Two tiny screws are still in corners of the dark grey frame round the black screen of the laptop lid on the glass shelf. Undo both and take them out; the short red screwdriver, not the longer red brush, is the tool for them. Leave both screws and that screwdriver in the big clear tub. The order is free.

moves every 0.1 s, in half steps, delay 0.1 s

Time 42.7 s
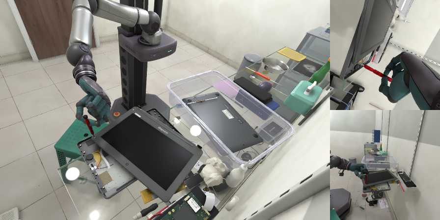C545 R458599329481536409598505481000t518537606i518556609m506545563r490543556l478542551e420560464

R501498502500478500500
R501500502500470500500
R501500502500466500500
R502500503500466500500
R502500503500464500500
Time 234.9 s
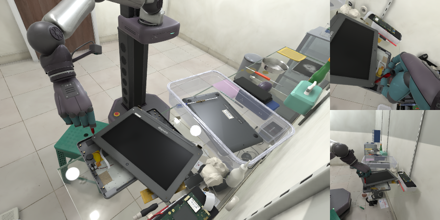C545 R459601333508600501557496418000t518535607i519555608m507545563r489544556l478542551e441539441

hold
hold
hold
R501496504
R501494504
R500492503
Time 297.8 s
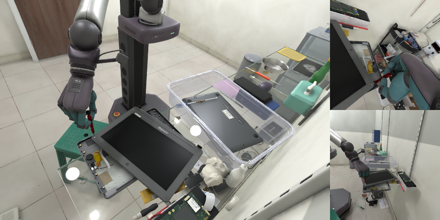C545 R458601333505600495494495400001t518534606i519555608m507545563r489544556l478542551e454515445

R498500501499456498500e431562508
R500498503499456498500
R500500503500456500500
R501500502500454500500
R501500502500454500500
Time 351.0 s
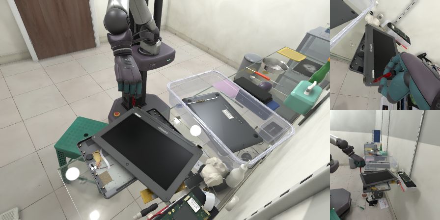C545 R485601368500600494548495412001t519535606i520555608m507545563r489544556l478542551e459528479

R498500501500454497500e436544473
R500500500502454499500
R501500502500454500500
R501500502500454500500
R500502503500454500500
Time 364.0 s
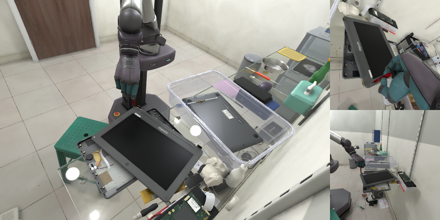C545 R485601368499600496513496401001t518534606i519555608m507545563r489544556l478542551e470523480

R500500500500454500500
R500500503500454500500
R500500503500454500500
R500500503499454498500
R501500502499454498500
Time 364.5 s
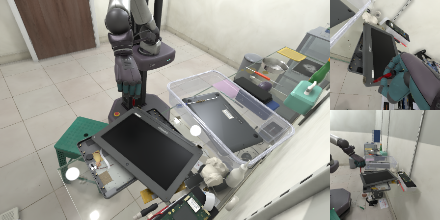C545 R485601368500600496543496410001t518535606i519555608m507545563r489544556l478542551e458528478

R501500502502454499500
R501500502500454500500
R501500502500454500500
R502500503500454500500
R502500503500454500500
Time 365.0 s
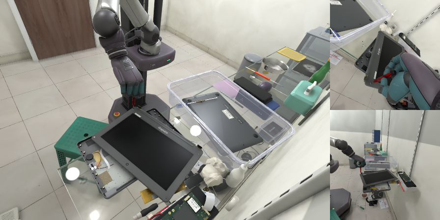C545 R485601368502600496570496428001t519535606i519555608m507545563r489544556l478542551e448536473

R502500503500454500500
R502500503500454500500
R501500502500454500500
R500500503500454500500
R500500503500454500500
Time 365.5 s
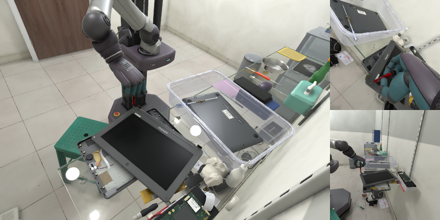C545 R485601368503600496589496454001t519535606i519555608m507545563r489544556l478542551e443544466

R501500504501454502500
R502500503501456502500
R502500503501454502500
R502500503500454500500
R501502504500454500500
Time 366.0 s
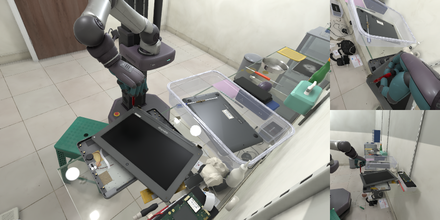C545 R486601368503600498599496484001t519535606i519555608m507545563r489544556l478542551e443551457

R501502504500454500500
R501500504501456502500
R501500504501456502500
R501500504501454502500
R501500504500456500500
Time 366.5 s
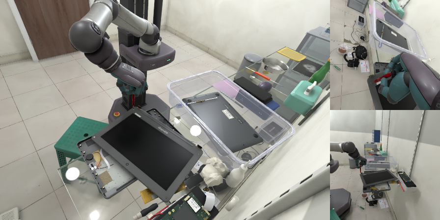C545 R486601369504600499599496516001t519535606i519555608m507545563r489544556l478542551e448559448

R502500503500468500500
hold
hold
R500500503
hold
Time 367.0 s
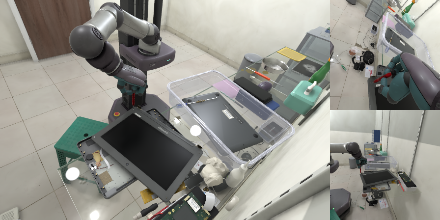C545 R486601369504600500593496536001t519535606i519555608m507545563r489544556l478542551e453563442

hold
R500498503
R500496503
R500492503
R500490500500506500500
R497492500502532499500e471486525
R496494498502562499500e446466554
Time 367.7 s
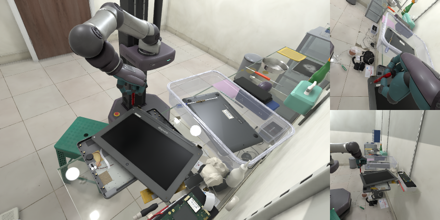C545 R486600369504600500594496535001t519534607i519555608m507545563r489544556l478542551e453563442

R492496499502586499500
R496494501500598497500
R498496501499602498500
R498498501499604498500
R497498502499604498500
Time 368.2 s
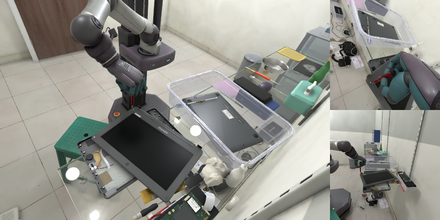C545 R485600368504600499597496477001t518534607i519555608m507545563r489544556l478542551e443552456

R497498502499604498500
R497498502497602500500
R498498504497602500500
R498500504497602500500
R498498504497602500500
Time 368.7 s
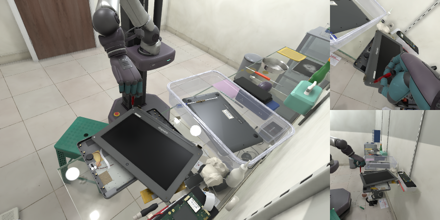C545 R484600368502600497558496419001t518534607i519555608m507545563r489544556l478542551e450534474

R498498504498602501500
R498496504498602501500
R498494504497602500500e618468512
R498492504497602500500
R498492504497602500500
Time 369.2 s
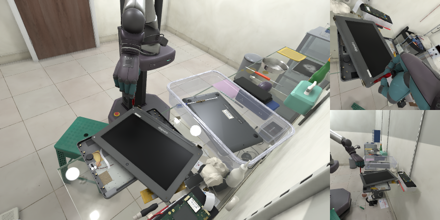C545 R484601368500600496491496401001t518534607i519555608m507545563r489544556l478542551e475522481

R500494503498602501500
R500494500500602503500
R498496501500604503500
R500498503500604503500
R501498504500604503500e545540424
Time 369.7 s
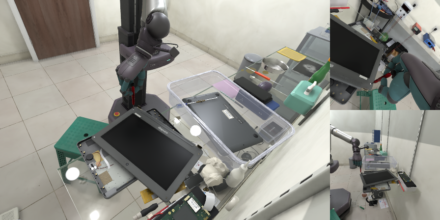C545 R483600369498600496428496430001t518534607i519555608m507545563r489544556l478542551e490523477

R501498504501604504500
R501500504501602502500
R502500503501602502500
R504500505503602500500
R505500504503602500500
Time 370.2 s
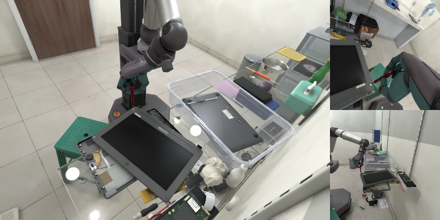C545 R483600369495600499400495494001t518534607i519555608m507545563r489544556l478542551e499532462

R504502505502598499500
R502502503502570499500
R501504504
R500502503500514500500
R500500503
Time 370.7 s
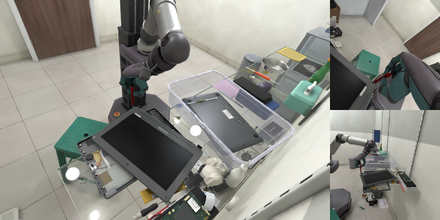C545 R484600369496600502410495544001t518534607i519555608m507545563r489544556l478542551e502546447

hold
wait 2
R501500504
hold
R501502504
hold
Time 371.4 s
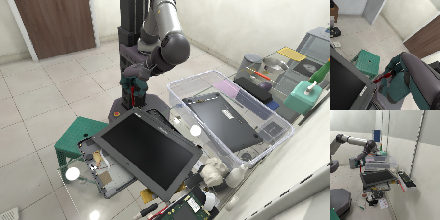C545 R484601370495600502411495545001t518534607i519555608m507545563r489544556l478542551e503546446

R500502503
hold
Rt499505498i501494496
hold
hold
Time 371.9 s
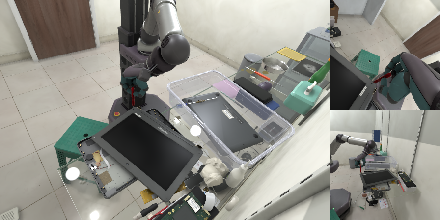C545 R484601370495600502411495545001t518534607i519555608m507545563r489544556l478542551e503546446

R500498503
R500494503
hold
hold
R498498504
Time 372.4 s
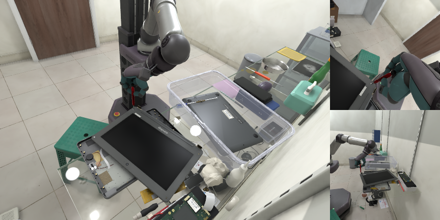C545 R484601370495600502411495545001t517534607i519555608m507545563r489544556l478542551e503546447

hold
R500502503
hold
hold
R500502503
hold
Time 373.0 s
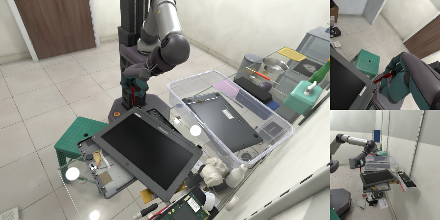C545 R484601370495600502411495545001t517534607i519555608m507545563r489544556l478542551e503546447

hold
R498500501
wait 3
R500496503
R500494503
hold
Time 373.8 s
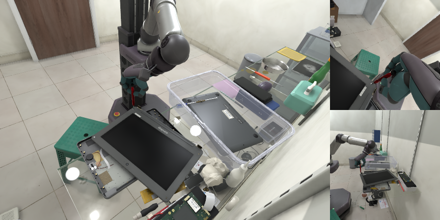C545 R484601370496600502411495545001t517534607i519555608m507545563r489544556l478542551e503546447

R497494502
hold
R497500502
hold
hold
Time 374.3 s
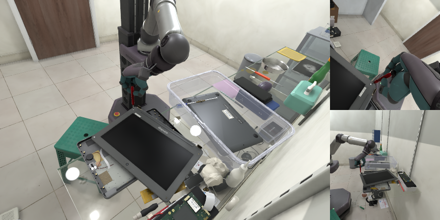C545 R484601370495600502411495545001t517534607i519555608m507545563r489544556l478542551e503546447

R500502503
hold
hold
Rt501505498i501495497
hold
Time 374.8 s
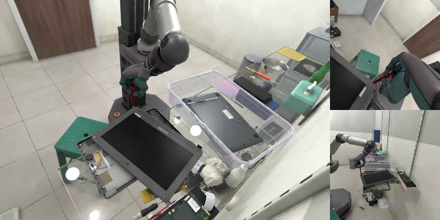C545 R484601370495600502411495545001t517534607i519555608m507545563r489544556l478542551e503545447

hold
R498500501500486500500e493490508
R498500501500472500500
R498500501500460500500
R498500501500456500500
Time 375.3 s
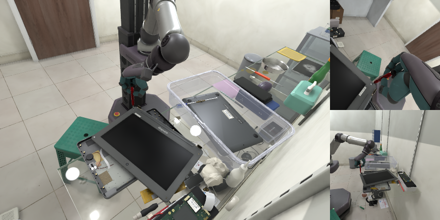C545 R484601370495600501407495537001t518534606i519555608m507545563r489544556l478542551e502544448

R500498500501454502500
R500498500500454500500
R500498500500454500500
R498498501500454500500
R497500500500454500500
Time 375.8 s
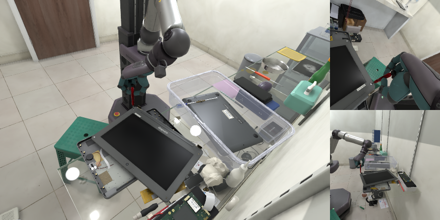C545 R484601369495600500400495506001t518534606i519555608m507545563r489544556l478542551e501537456

R497500500500454500500
R498500501500454500500
R498500501500454500500
R498498501498454501500
R500498500498454501500
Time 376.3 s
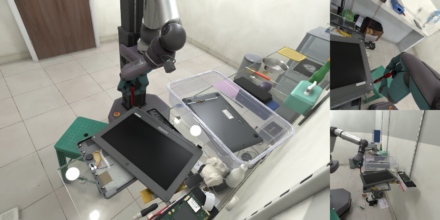C545 R483601369495600499403495474001t518534606i519555608m507545563r489544556l478542551e498530464

R500498500500454500500
R500500500500454500500
R497500500500456500500e473480531
R498498501500456500500
R500498500499454498500
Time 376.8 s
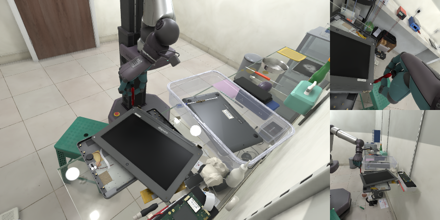C545 R483601369495600498416495445001t518534606i519555608m507545563r489544556l478542551e495526471

R500498500499454498500
R500500500499454498500
R500500500498454501500
R499500498498454501500
R500498500500454500500
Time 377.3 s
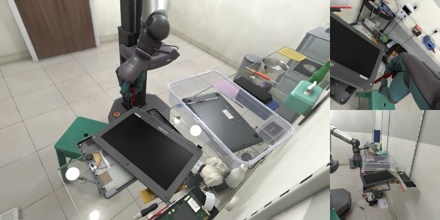C545 R483601368496600496438495422001t518534606i519555608m507545563r489544556l478542551e490523476

R500498500500456500500
R498498501500456500500
R500500500500454500500
R500500500499454498500
R500498500499454498500
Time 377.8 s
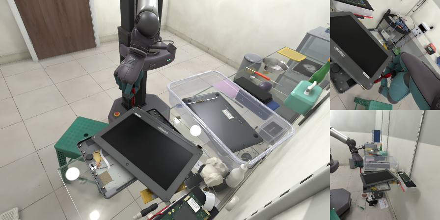C545 R484601368498600496466495406001t518534607i519555608m507545563r489544556l478542551e485521480

R500498500499454498500
R500498500500454500500
R500500500500454500500
R500498500500454500500
R500498500500454500500
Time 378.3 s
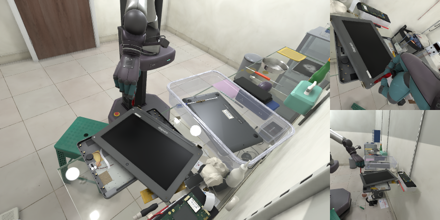C545 R484601367499600495497495400001t518534607i519555608m507545563r489544556l478542551e477522481

R500498500500454500500e435518495
R501500502500454500500
R501500502499454498500
R501498502499454498500
R501498502499454498500
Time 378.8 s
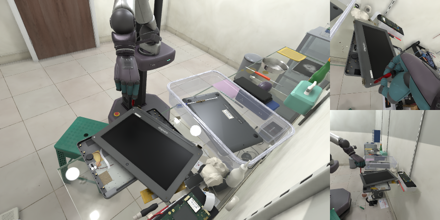C545 R484601367501600495528495404001t518534607i519555608m507545563r489544556l478542551e465525479

R501498502500454500500
R501498502500454500500
R501498502500454500500
R501500502499454498500
R501500502499454498500
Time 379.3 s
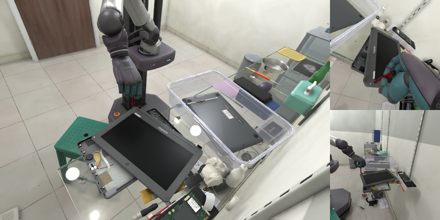C545 R485601367502600496557495418001t518534607i519555608m507545563r489544556l478542551e453532476

R501498502500454500500
R502498503500454500500
R502500503500454500500
R502500503500456500500
R502500503500456500500
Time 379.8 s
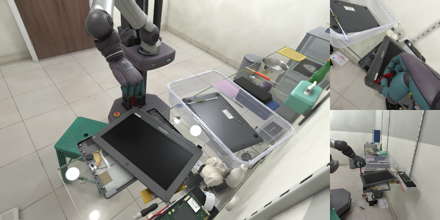C545 R485601367504600497580495441001t518534607i519555608m507545563r489544556l478542551e445540470

R502500503500454500500
R502500503500454500500
R501500502500454500500
R502500503500454500500e496546452
R502500503500454500500
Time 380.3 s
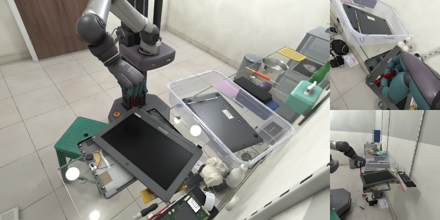C545 R486601368505600498595495469001t518534607i519555608m507545563r489544556l478542551e442548462

R502500503500454500500
R501500504501454502500
R501500504501454502500
R502500506501454502500
R501500504500456500500
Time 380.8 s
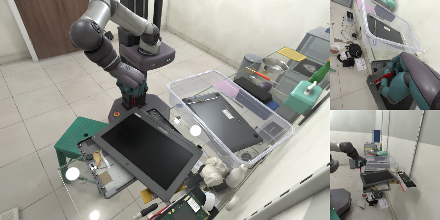C545 R486601368505600500600495501001t518534606i519555608m507545563r489544556l478542551e444556452

R504500505500456500500
R501500504500456500500
R502500503501456502500
R501500504500468500500
hold
